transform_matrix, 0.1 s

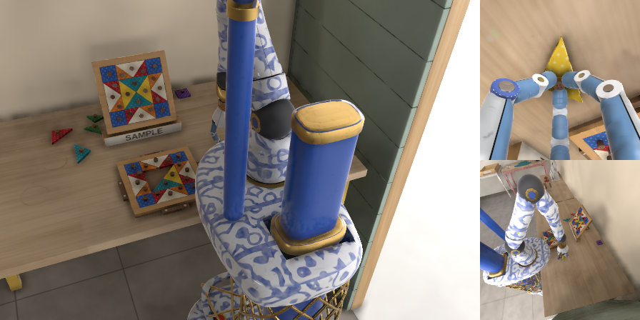R 336 9 32, -1 1 -100, -48 88 2, 9, tips 0 -13 146, 10 6 146, -11 6 146. Base. Camera -840 502 1107, 68 -31 -67, -39 -92 4
matrix: -0.878 -0.479 -0.010 0.336 -0.479 0.878 0.014 0.009 0.002 0.018 -1.000 0.032; gripper: 0.009; thumb: 0.000 -0.013 0.146; index: 0.010 0.006 0.146; middle: -0.011 0.006 0.146
base: 0.000 0.000 0.000

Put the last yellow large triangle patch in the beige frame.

matrix: -0.878 -0.478 -0.011 0.337 -0.478 0.878 0.014 0.010 0.003 0.018 -1.000 0.050; gripper: 0.000; thumb: 0.000 -0.003 0.141; index: -0.003 -0.002 0.139; middle: 0.001 -0.001 0.139
